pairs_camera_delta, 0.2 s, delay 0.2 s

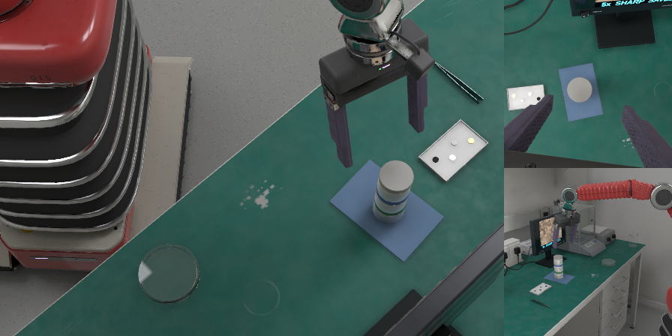R 174 -40 1117, 17 64 75, -89 43 -16, 100. Camera 1209, -5 -43 -90

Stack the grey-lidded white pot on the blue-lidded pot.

position x=-31 y=-21 z=+5 rotation rx=+0.1 ry=-0.1 rz=+0.1
